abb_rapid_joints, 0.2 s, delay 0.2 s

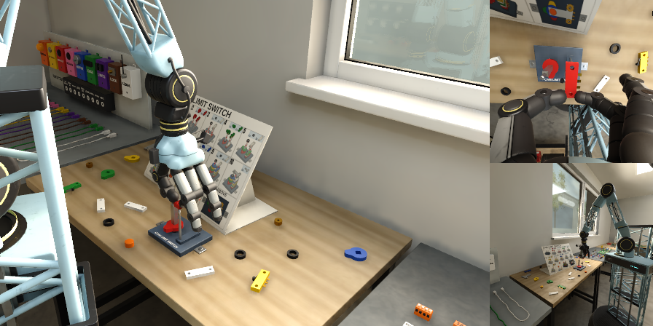R joints 54 17 -12 140 3 24 88, 225 -376 125, -3 -2 -100, -92 -40 4, 13, tips 0 -20 158, 30 94 176, 0 16 160, -30 95 176. Torso joints 550. Camera -610 -166 636, 83 -37 -43, -39 -92 3
MoveAbsJ [54.2,17.0,-11.6,139.5,3.0,23.7,88.4], vmax, fine, tool0;
g_MoveTo 12.5;
Set_thumb [0.0,-20.3,157.7];
Set_index [30.3,94.4,176.3];
Set_middle [0.0,15.6,160.3];
Set_ring [-30.3,95.3,176.0];
Set_torso [550.0];

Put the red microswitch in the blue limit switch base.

MoveAbsJ [55.3,18.6,-10.4,139.8,3.0,21.9,88.5], vmax, fine, tool0;
g_MoveTo 0.0;
Set_thumb [0.0,-17.0,156.0];
Set_middle [0.0,9.7,157.7];
Set_ring [-30.3,95.0,176.1];
